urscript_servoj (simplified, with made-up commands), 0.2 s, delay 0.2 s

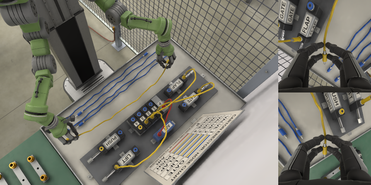R joints 30 -14 60 73 65 -131 46, 509 -360 113, 36 14 -92, 87 -40 28, 1, tips 18 -7 148, 18 10 148, -18 13 147, -18 -12 146. L joints 11 -22 70 69 48 -125 62, 521 261 105, 28 -2 -96, -85 -46 -24, 2, tips 18 9 148, 18 -9 147, -18 -12 146, -18 13 146. Torso joints 748. Base. Camera 881 -294 1159, -29 28 -91, 67 74 1
right: servoj([0.5291, -0.2413, 1.0409, 1.2794, 1.1411, -2.2798, 0.8062])
right: rq_move(253)
right: set_thumb([0.018, -0.007, 0.148])
right: set_index([0.018, 0.010, 0.148])
right: set_middle([-0.018, 0.013, 0.147])
right: set_ring([-0.018, -0.012, 0.146])
left: servoj([0.1838, -0.3879, 1.2171, 1.2075, 0.8404, -2.1859, 1.0825])
left: rq_move(251)
left: set_thumb([0.018, 0.009, 0.148])
left: set_index([0.018, -0.009, 0.147])
left: set_middle([-0.018, -0.012, 0.146])
left: set_ring([-0.018, 0.013, 0.146])
set_torso([0.748])
set_base([0.000, 0.000, 0.0000])

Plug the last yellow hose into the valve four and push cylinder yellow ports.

right: servoj([0.6079, -0.2954, 1.0133, 1.3724, 1.2077, -2.0496, 0.8093])
right: rq_move(255)
right: set_thumb([0.018, 0.008, 0.141])
right: set_index([0.018, -0.011, 0.138])
right: set_middle([-0.018, -0.006, 0.139])
right: set_ring([-0.018, 0.006, 0.139])
left: servoj([0.1723, -0.4568, 1.1811, 1.3540, 0.7365, -1.9367, 1.1842])
left: rq_move(255)
left: set_thumb([0.018, -0.006, 0.141])
left: set_index([0.018, 0.011, 0.138])
left: set_middle([-0.018, 0.003, 0.139])
left: set_ring([-0.018, -0.002, 0.140])
set_base([0.000, 0.000, -0.0004])
